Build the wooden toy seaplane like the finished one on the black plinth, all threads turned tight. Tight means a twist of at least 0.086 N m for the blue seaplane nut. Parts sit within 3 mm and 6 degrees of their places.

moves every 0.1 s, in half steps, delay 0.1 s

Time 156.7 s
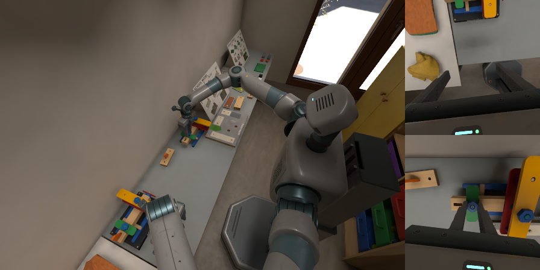C550 R479746462500600500569500572029e555654494 L478693294500600500536500593128e518603222

R503502500500650500500
R503502500500650500500
R503502500500650500500
R503504500500650500500e495500497
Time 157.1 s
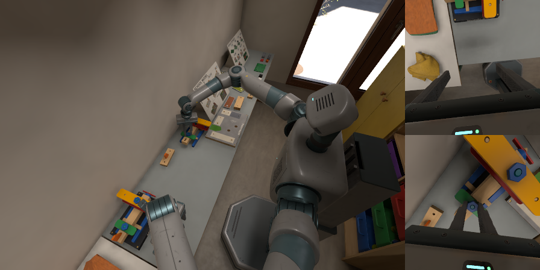C550 R479746462500600500600500496029e554654494 L478693294500600500536500593128e518603222

R503504500500650500500
R503504500500650500500
R503504500500650500500e492498494 Le497498505
R503504500500650500500
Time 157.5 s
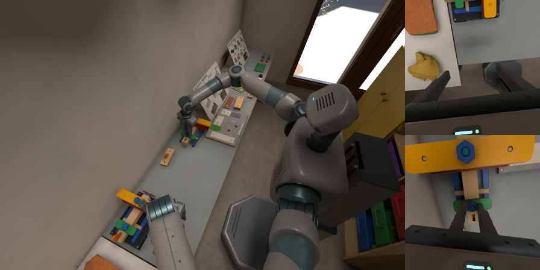C550 R479746462500600500563500422029e554653494 L478693294500600500536500593128e517603222

R503504500500650500500
R503504500500650500500
R503504500500650500500e492496494
R503504500500650500500
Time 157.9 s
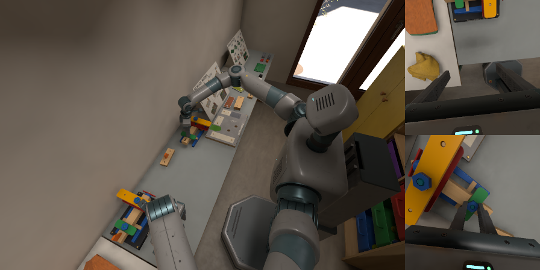C550 R479746462500600500483500401029e554652493 L478693294500600500536500593128e518603222

R503504500500650500500
R501504502500650500500
R501504502500644500500
R501504502500626500500
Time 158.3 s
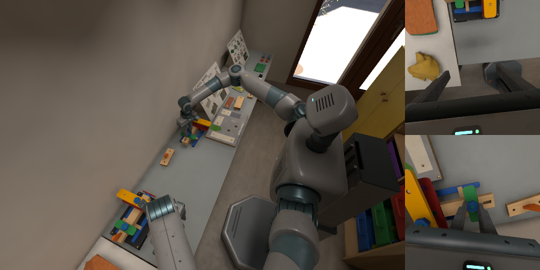C550 R479746462500600500415500447029e553652493 L478693294500600500536500593128e518603222

R503504500500602500500e493498495
R503504500500576500500
R503504500500556500500
R503504500500538500500
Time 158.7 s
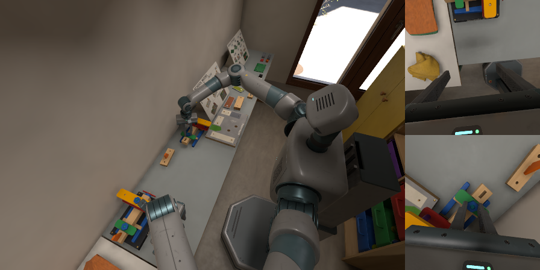C550 R479746462500600500400500494029e553651493 L478693294500600500536500593128e518603222

R503504500500524500500
R503504500500514500500
hold
hold
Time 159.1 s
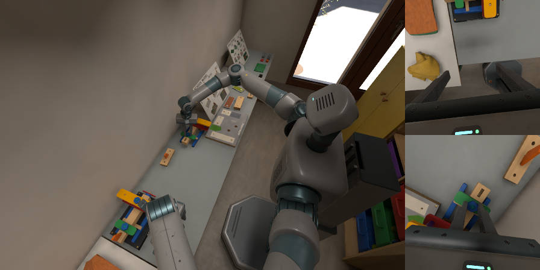C550 R479746462500600500400500504029e553651493 L478693294500600500536500593128e518603222

hold
R503498500500500500500
hold
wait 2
R503498500500500500512
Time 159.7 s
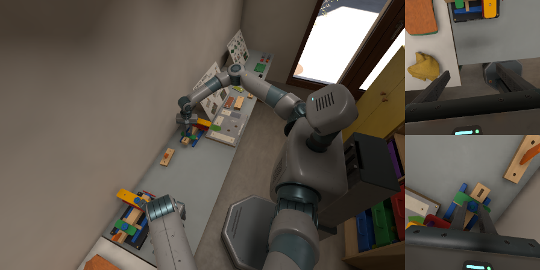C550 R479746462500600500400500504029e553650493 L477693294500600500536500593128e518603222

hold
hold
R500488500
R500474500500502500500
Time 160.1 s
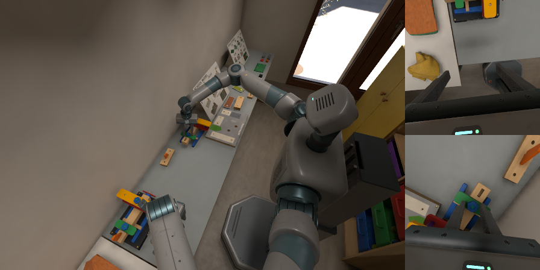C550 R479746462500600500400500504041e553650493 L478693294500600500536500593128e518603222

R487460485500506500500
R469454461500510500500
R446460433500514500500
R429474413500518500500
